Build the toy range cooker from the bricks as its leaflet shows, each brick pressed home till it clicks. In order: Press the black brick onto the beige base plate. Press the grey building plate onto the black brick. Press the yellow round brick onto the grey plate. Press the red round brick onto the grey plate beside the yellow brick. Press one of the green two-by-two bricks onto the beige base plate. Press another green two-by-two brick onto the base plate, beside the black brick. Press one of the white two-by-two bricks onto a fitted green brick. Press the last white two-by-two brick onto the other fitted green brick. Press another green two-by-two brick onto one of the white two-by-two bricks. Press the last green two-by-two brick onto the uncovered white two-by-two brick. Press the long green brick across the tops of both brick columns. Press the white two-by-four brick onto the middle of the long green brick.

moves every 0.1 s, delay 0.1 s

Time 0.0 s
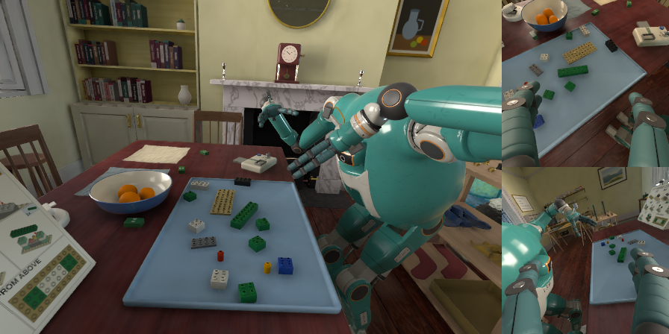C522 R529549493514511402405529489126t500425646i512574647m488574647e570596566 L540559395445573540561502579126t500575645i512426647m488426647e626517319

hold
R500497500e502495504 L500497500
R500491500e504485509 L500491500e501493500
R501483500500500501500e506474511 L500482500500500501500e502485500
R501476500e506468511 L500475500e503476501
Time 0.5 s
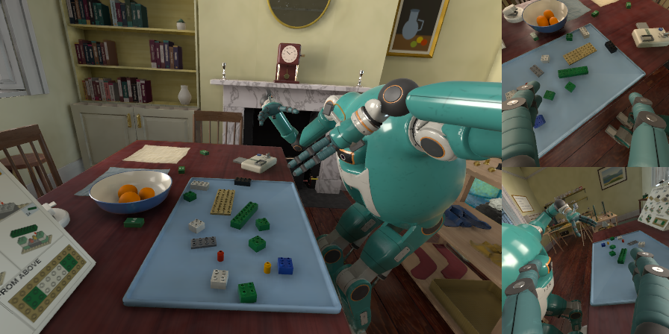C522 R529545493514511402405528489126t500425646i512574647m488574647e571590569 L540554395444573540561503579126t500575645i512426647m488426647e626514319

R501471500500500501500e504465510 L501470500500500501500e504471503
R500472501e503467507 L501472501e505468504
R501474501e504470505 L501474501e505464505
R501477500500500501500e505473503 L501478500499500500500e507461507
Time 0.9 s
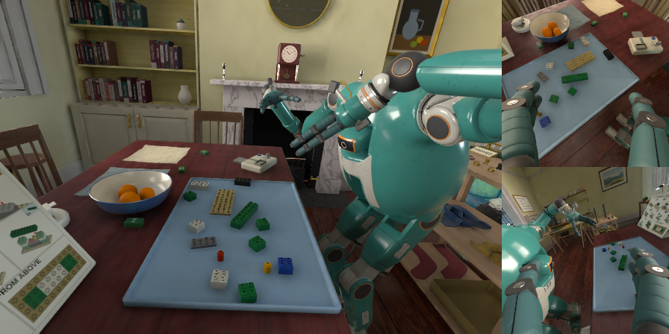C522 R530532493514511402404527489126t500425646i512574647m488574647e572576573 L540542395443572540561503579126t500575645i512426647m488426647e628501320

R500480500e505474502 L501479500e508458508
R500481500e506476501 L501481500e508454511
R500480500e506475501 L500481500e509448515
R500482500e506475500 L500481499e509442520
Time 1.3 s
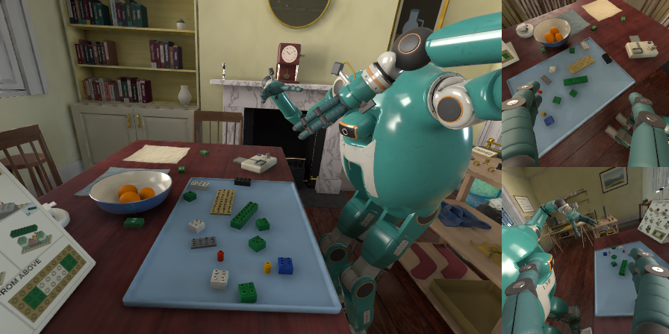C522 R530524493514511402404526489126t500425646i512574647m488574647e573567573 L540534395443572540561504579126t500575645i512426647m488426647e630487323

R499485500500500499500e508476500 L500485499e507439525
R498491500500500498500e509479499 L499491499501500499500e501442528
R497499500501501498500e507487500 L498501500501500498500e496465519
R498504500501501498500e504496501 L498505499
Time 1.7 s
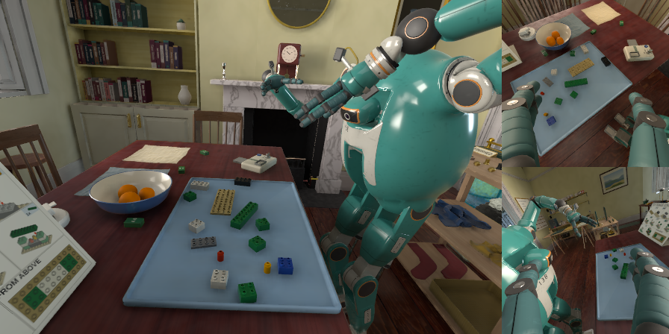C522 R530519493514511402405528489126t500425646i512574647m488574647e577556573 L540528395444572540561503579126t500575645i512426647m488426647e632458335

L499505499
R500497499 L500497500500500500500
hold
hold
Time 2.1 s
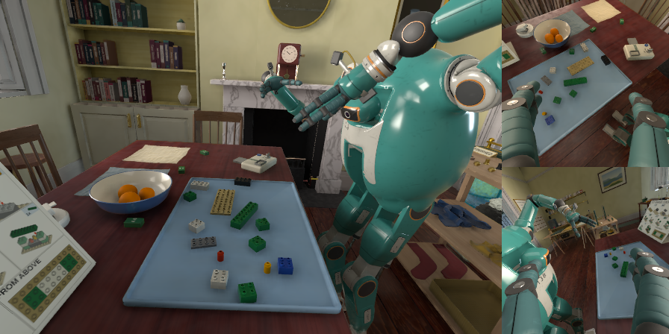C522 R529520493514511402405529490126t500425646i512574647m488574647e577556573 L540530395445573540561502579126t500575645i512426647m488426647e631459335

B503498500
B509492500
B516485500
B524478500
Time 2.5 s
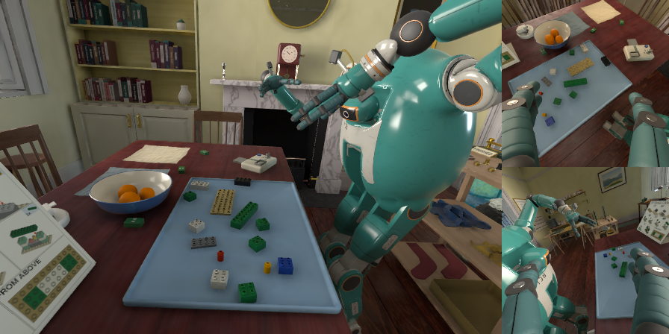C522 R526520495514511402405529490126t500425646i512574647m488574647e573556575 L537529397445573541561502579126t500575645i512426647m488426647e627459337

B531473501
B535469501
B537467501
B538466500
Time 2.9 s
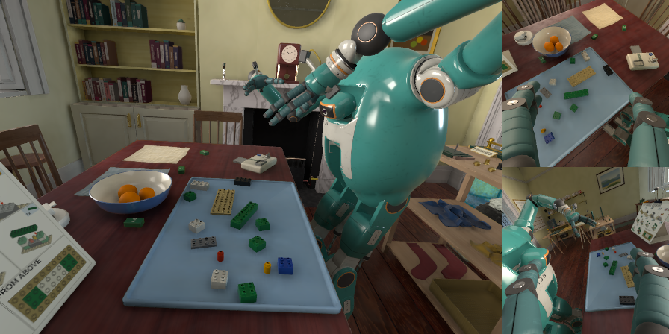C522 R508520504514511402405529490126t500425646i512574647m488574647e556556585 L519529406445573540561502579126t500575645i512426647m488426647e611459346

L500499500 B537467500
B534470500
B529474501
B523479501
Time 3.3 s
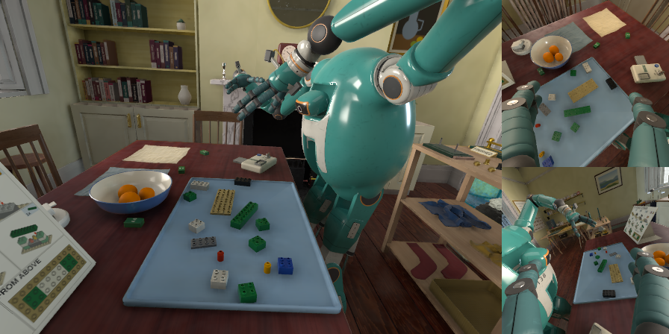C522 R492520514514511402405529489126t500425646i512574647m488574647e542556592 L503529415445573540561502579126t500575645i512426647m488426647e597459354

B516485500
B508493500
hold
hold
